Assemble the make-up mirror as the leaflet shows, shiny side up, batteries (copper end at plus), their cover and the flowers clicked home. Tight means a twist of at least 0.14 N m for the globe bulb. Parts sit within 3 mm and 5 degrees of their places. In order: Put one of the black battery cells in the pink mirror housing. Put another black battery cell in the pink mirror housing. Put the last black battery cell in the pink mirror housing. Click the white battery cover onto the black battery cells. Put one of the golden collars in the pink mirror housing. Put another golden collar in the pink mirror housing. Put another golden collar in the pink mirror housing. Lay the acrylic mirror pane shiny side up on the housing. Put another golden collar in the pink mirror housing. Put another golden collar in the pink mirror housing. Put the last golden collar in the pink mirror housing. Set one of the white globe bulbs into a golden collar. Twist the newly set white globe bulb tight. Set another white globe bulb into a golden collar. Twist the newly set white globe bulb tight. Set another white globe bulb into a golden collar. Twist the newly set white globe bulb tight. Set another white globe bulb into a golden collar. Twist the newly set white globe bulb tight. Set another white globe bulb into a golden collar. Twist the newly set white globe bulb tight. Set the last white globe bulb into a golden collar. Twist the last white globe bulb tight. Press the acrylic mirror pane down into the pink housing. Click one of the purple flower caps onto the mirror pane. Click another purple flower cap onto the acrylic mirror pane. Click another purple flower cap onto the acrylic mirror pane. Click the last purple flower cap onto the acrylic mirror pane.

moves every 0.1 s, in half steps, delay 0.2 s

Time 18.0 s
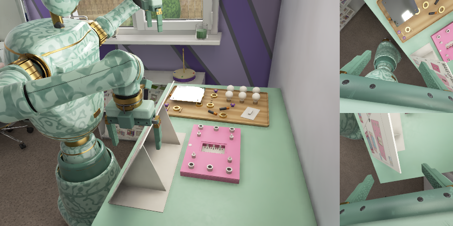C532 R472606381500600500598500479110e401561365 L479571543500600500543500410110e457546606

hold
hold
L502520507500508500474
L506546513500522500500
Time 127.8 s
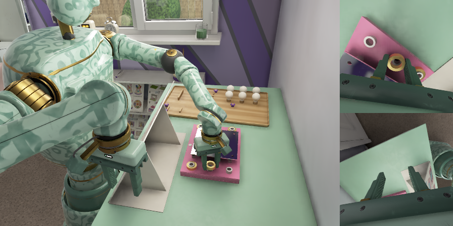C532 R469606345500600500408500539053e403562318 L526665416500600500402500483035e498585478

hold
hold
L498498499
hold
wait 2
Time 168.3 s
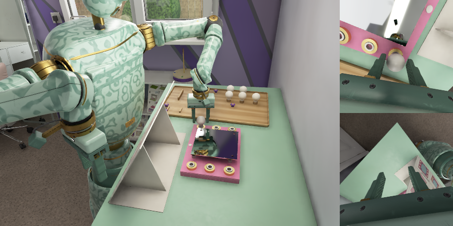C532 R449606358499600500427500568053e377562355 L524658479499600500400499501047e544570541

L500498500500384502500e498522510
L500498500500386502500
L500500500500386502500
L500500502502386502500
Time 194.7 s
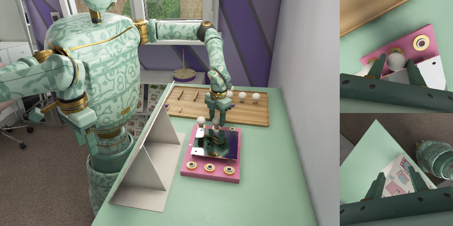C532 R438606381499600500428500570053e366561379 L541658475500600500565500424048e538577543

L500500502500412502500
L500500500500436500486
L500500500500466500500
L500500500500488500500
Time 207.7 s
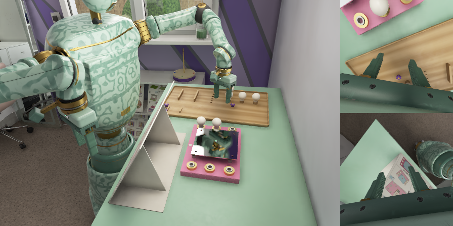C532 R438606381499600500428500570053e366562379 L552646505500600500433500575058e535562570

L539500603500408502500
L539500601500410502500
L539500599502410500500
L539502599502410500500
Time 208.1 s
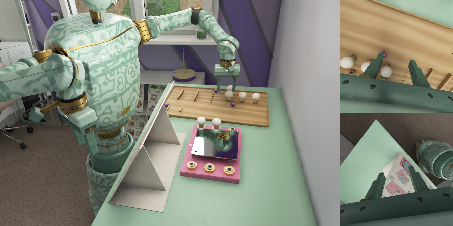C532 R438606381499600500428500570053e366561379 L560646526500600500401500517058e529567588

L539506599500414502500
L537518595500432502500
L532528585500452500500
L522534557502476498500
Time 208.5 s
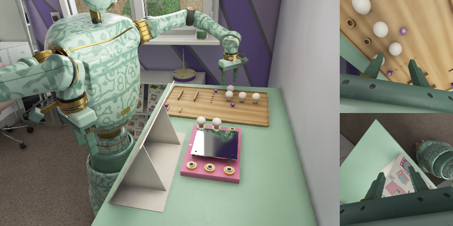C532 R438606381499600500428500570053e366561379 L569647547499600500412499453058e522571599

L513534532502492498500
L504522510
hold
hold
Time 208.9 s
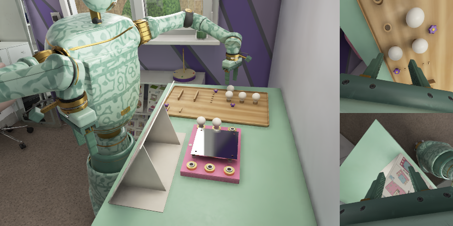C532 R438606381499600500428500570053e366561379 L573652560499600500425500434058e520573602

L500498500500500500500
hold
hold
L498514500
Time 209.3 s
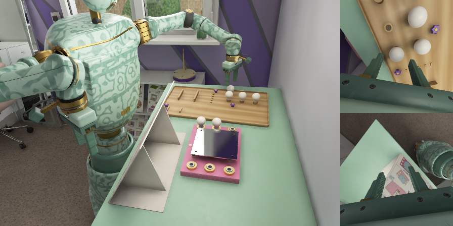C532 R438606381499600500428500570053e366561379 L574654560500600500425500434058e520574602

L498528500500498500500
L498538500
L500538500
L500530500
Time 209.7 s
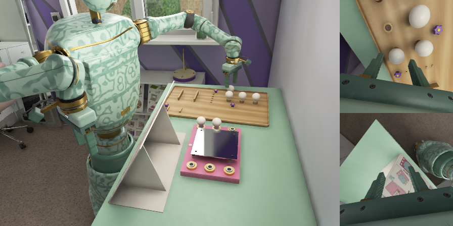C532 R438606381499600500428500570053e366561379 L574658560499600500425500434058e521574601

L500520500
L500510500
hold
hold
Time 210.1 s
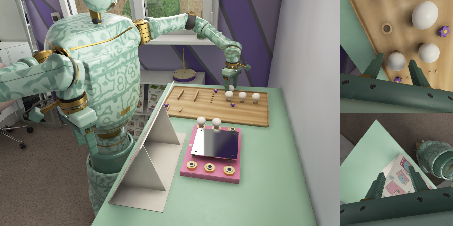C532 R438606381499600500428500570053e366561379 L574664560499600500425500434058e522576600

L498498500500500498460
L500498500500500500460
L500498500500500500460
L500500500500500500490
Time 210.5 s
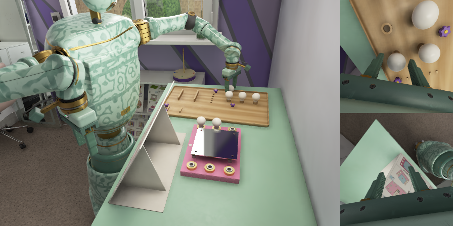C532 R438606381499600500428500570053e366561379 L574664560500600500425500434041e522576600

L498500502500500500490
L498498502500500500490
hold
hold
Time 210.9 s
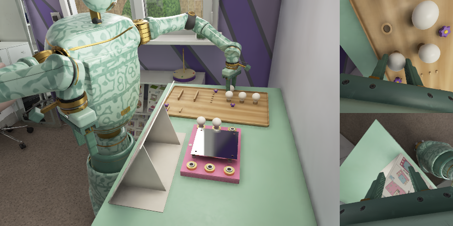C532 R438606381499600500428500570053e366561379 L574664560500600500425500434038e522576600

L500500500
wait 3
L500474500
L498450498500496500500
L495432482500486500500
L491428462500470502500
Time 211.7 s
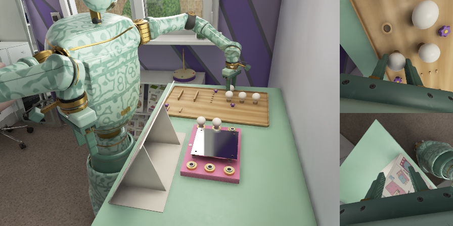C532 R438606381499600500428500570053e366561379 L574664560500600500425500434038e522576600

L488438432500442502500
L481456409500416504500
L479476395498402504500
L479490391498396502500e538490441
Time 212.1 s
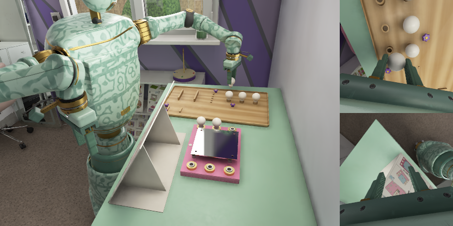C532 R438606381499600500428500570053e366561379 L572649552500600500443500418038e522573600

L479498387498392502500
L479498387500392502500
L479498387500392502500
L479498389498392502500
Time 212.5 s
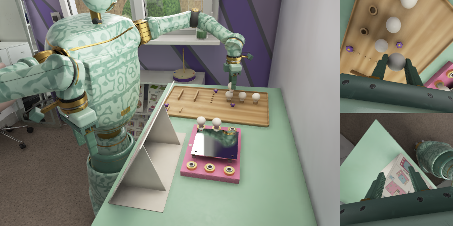C532 R438606381499600500428500570053e366561379 L568646530500600500514500401038e529571588

L479498389498392502500
L479500387498392502500
L477500387500392502500
L477500389500396502500
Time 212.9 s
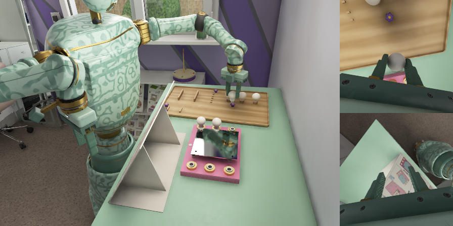C532 R438606381499600500428500570053e366561379 L564646506500600500579500439038e536573571

L479506391500414502500
L481514399498436500500e497514404
L486522424498464500500e494514428
L491524452498486500500
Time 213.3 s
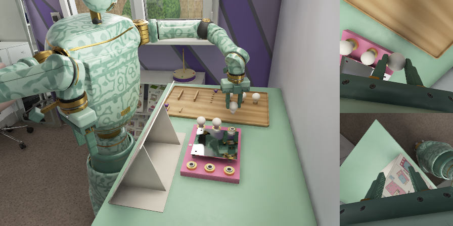C532 R438606381499600500428500570053e366561379 L559646482500600501600500507038e538577550

L497518480
hold
L500498502
hold
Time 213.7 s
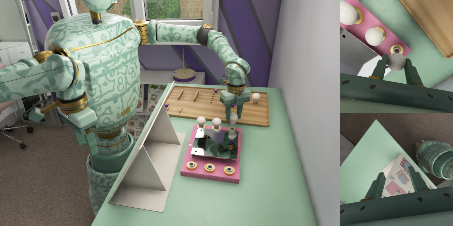C532 R438606381499600500428500570053e366562379 L557651470500600500597500523038e537580539

hold
hold
L500516502
L500532502
